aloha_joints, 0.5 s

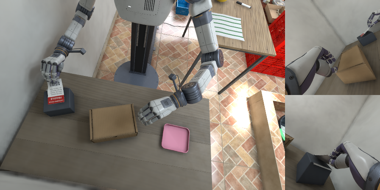R joints -24 26 12 119 -5 0 34, 506 -345 918, 86 4 -50, 50 2 86, 0, tips 15 41 124, 21 52 125, 4 52 125, -13 50 121, -28 49 109. L joints 31 36 -29 99 85 -41 -39, 608 101 954, 35 -50 -79, -44 65 -62, 20, tips 15 -30 125, 21 -64 126, 4 -64 125, -13 -65 122, -27 -67 109. Torso joints 689. Base. Camera 819 74 1583, -44 1 -90, -16 98 9
[0.540, 0.627, -0.503, 1.720, 1.491, -0.724, -0.678, 0.20, 0.015, -0.030, 0.125, 0.021, -0.064, 0.126, 0.004, -0.064, 0.125, -0.013, -0.065, 0.122, -0.027, -0.067, 0.109, -0.413, 0.451, 0.206, 2.074, -0.092, -0.005, 0.589, 0.00, 0.015, 0.041, 0.124, 0.021, 0.052, 0.125, 0.004, 0.052, 0.125, -0.013, 0.050, 0.121, -0.028, 0.049, 0.109, 0.689, 0.000, 0.000, 0.000]

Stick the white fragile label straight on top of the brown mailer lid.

[0.539, 0.628, -0.502, 1.721, 1.491, -0.724, -0.678, 0.20, 0.015, -0.030, 0.124, 0.021, -0.063, 0.125, 0.004, -0.064, 0.125, -0.013, -0.065, 0.122, -0.027, -0.067, 0.109, -0.237, 0.379, 0.050, 2.242, -0.158, -0.322, 0.526, 0.00, 0.016, 0.047, 0.122, 0.020, 0.048, 0.125, 0.004, 0.050, 0.124, -0.012, 0.049, 0.121, -0.028, 0.049, 0.109, 0.689, 0.000, 0.000, 0.000]
